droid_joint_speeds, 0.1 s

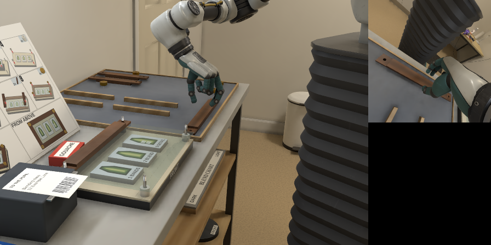R joints -7 60 110 96 -99 -99, 268 -373 57, -1 0 -100, -50 87 0, 38, tips 15 20 125, 24 73 125, 6 74 125, -10 40 66, -21 39 60. Torso joints 389. Base. Camera 1136 443 434, -65 -67 -35, -72 69 3

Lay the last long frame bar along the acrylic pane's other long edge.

[0.05, -0.30, -0.16, -0.30, -0.14, -0.13, 0.60, 0.000, 0.000, 0.000, 0.000, 0.000, 0.000, 0.000, 0.000, 0.000, 0.000, 0.000, 0.000, 0.000, 0.000, 0.000, 0.000, 0.000, 0.000, 0.00]
